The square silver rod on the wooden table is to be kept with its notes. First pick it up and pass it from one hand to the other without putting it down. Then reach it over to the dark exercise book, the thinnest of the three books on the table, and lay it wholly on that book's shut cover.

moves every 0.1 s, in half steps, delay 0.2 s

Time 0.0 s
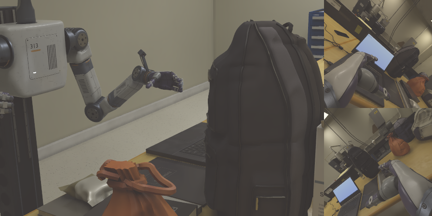C516 R392580566591519536538491408096t515488623i521606624m504606625r487607622l472604602e331637624 L500600686493511401401513509096t515512623i521394624m504394625r487393622l472396602e424646775

hold
B500504500
B500515500
B500531500
B499545500
B499555500
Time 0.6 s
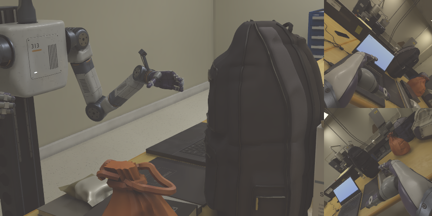C516 R395580570592518536538491408096t515488623i521606624m504606625r487607622l472604602e334637629 L503600690493512401401513509096t515512623i521394624m504394625r487393622l472396602e427646780

B500559500
B500559500
B499554500
B499544500
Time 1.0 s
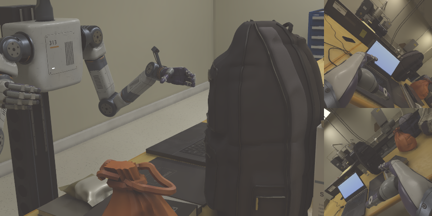C516 R409580591591519536538491408096t515488623i521606624m504606625r487607622l472604602e348637649 L517600711493511401401513509096t515512623i521394624m504394625r487393622l472396602e440646800

B500531500
B500517500
hold
hold
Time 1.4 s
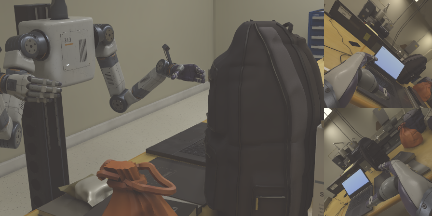C516 R418579604591519536538491408096t515488623i521606624m504606625r487607622l472604602e356637662 L525600724493511401401513509096t515512623i521394624m504394625r487393622l472396602e449646813

hold
hold
hold
hold
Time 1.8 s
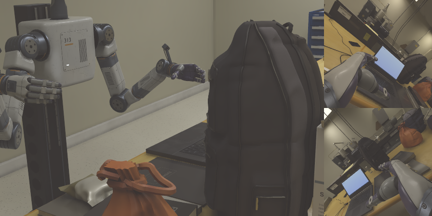C516 R417580603591519536538491408096t515488623i521606624m504606625r487607622l472604602e355637661 L525600723493511401401513509096t515512623i521394624m504394625r487393622l472396602e448646812

hold
hold
Lm500502500
Li498500500m500519499r500511501l500502501
Li496500500m500544485r500542494l502524507
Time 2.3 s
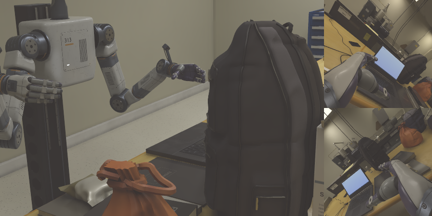C516 R417580603591519536538491408096t515488623i521606624m504606625r487607622l472604602e356637661 L525600723493511401401513509096t515512623i521394624m504394625r487393622l472396602e448646812

Li495500500m502555462r502564467l506554496
Lm502541456r503551448l507561468
Li498500500m502518469l505539455
Ll501511465
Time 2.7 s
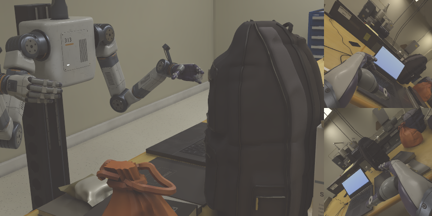C516 R417580603591519536538491408096t515488623i521606624m504606625r487607622l472604602e356637661 L525600723493511401401513509076t515512623i517395624m505447600r488450603l476437606e448646812

Lm500501493l500499483
Lr500500495
Rm500498500
Ri498500500m500481499r500489501l500498501
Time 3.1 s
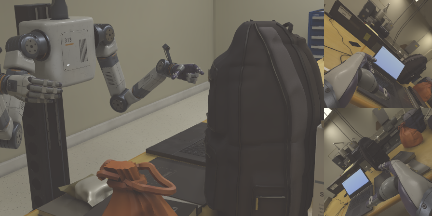C516 R417580603591519536538491408096t515488623i521606624m504606625r487607622l472604602e356637661 L525600723493511401401513509072t515512623i516395624m506456576r490460570l478461562e448646812

Ri496500500m500456485r500458494l502476507
Ri495500500m502445462r502437467l506446496
Rm502458456r503449447l507439468
Ri498500500m502482469r502476456l505461455
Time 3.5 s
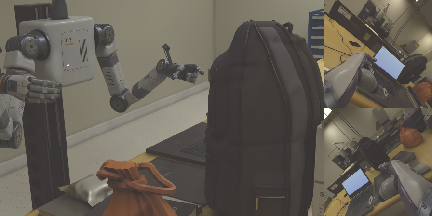C516 R417580603591519536538491408081t515488623i517606624m504562610r488563614l474577609e356637661 L525600723493511401401513509072t515512623i516395624m506457575r490460566l478461560e448646812

Rl501489465
Rm500499494r500500496l500501483
Rm500500495r500500498 Lt500499500i500501500
Rr500501496l501500497 L509500509504502499500t500488501i500511501
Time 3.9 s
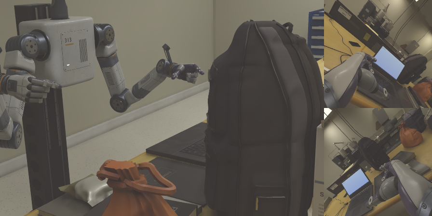C516 R417580603591519536538491408072t515488623i516605624m506544579r490539570l478539564e356637661 L525600723493511401401513509072t515512623i516395624m506457575r490460566l478461560e448646812

L523498521508504499500t500488501i500512501
Rr500500498 L544498540516508498500t500485501i500515501
Rr500500499 L563498553522510497500t500487500i500514500
L577502565528512496500t500487500i500513500
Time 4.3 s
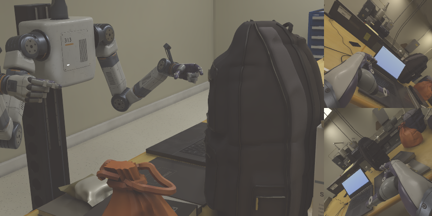C516 R417580603591519536538491408072t515488623i516605624m506544574r490540567l479539560e356637661 L528600727490516402402514512052t515500624i516408625m506457575r490460566l478461560e454644817

L584502572530514496500t500492500i500506500
L588506576531514493500t500487499i500512499m500500498r500499498l500500498
L589508578533514493500t500497500i500504500m500500499r500499500l500500499e575432543
L588512576534514495500t500498500
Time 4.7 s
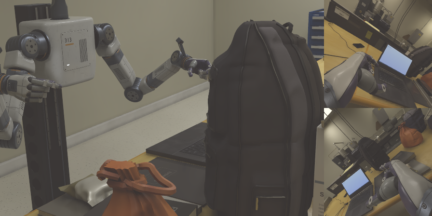C516 R417580603591519536538491408072t515488623i516605624m506544574r490540566l479539560e356637661 L544601740483535408404513523032t515486624i516421625m506457574r490460566l478461560e470631831

L586516574534516495500t501490499i501510499r500500499
L586524572532516495500t500499500i500499500m500500501r500501500
L583532570531514493500i499497500
L583542566533514493500t499505501r500500501
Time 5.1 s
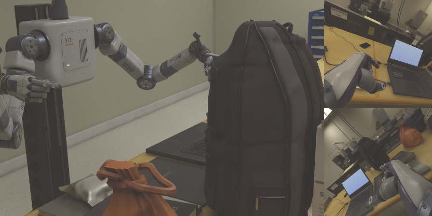C516 R417580603591519536538491408072t515488623i516605624m506544574r490540566l479539560e356637661 L558604753476552418407511534021t516479624i516429625m506457574r490459565l478461559e483619835

L578552563533514493500
L571564556534514495500
L561580545534514495500
L545586532530512496500
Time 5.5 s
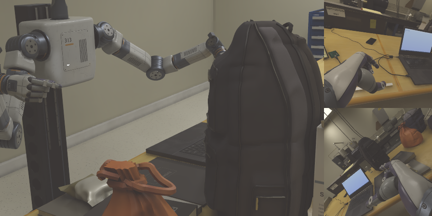C516 R417580603591519536538491408072t515488623i516605624m506544574r490540566l479539560e356637661 L573613766471569434411506545028t515483625i515423625m506457574r490460566l478461559e494609832

L526586514519508495500
L511572504512504496500
L504554497
L500532498
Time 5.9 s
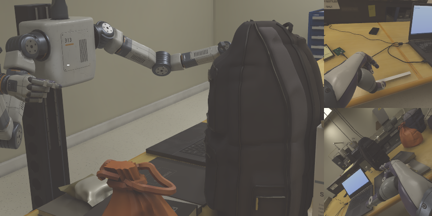C516 R417580603591519536538491408072t515488623i516605624m506544574r490540566l479539560e356637661 L581630772469579448415501553028t515483625i515423625m506457574r490460566l478461559e498606827

L500516498
hold
hold
L500500498t500496500
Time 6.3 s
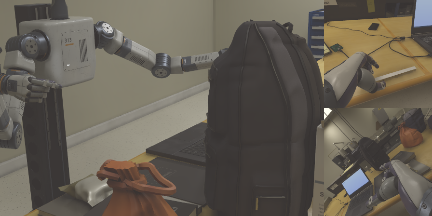C516 R417580603591519536538491408072t515488623i516605624m506544574r490540566l479539560e356637661 L581636772469580449415500553028t515483625i515423625m506457574r490460566l478461559e497608826

L499510496t500493500i500504501
L497522492
L497536490i500505500
L496542488t500497499i500504499
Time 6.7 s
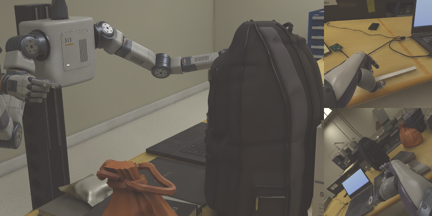C516 R417580603591519536538491408072t515488623i516605624m506544574r490540566l479539560e356637661 L581638771469580449415500553020t515477625i515426626m506457574r490460566l478461559e497608826

L497542490t501492498i501510498m500500498r500500498l501500499
L497534492t500497499i500504499m501500500r499500500l501500500
L499524494t500494499i500506499m500500498r500500498l500500499
L499516496t499505501i499497501m500500501r500500501l500500501
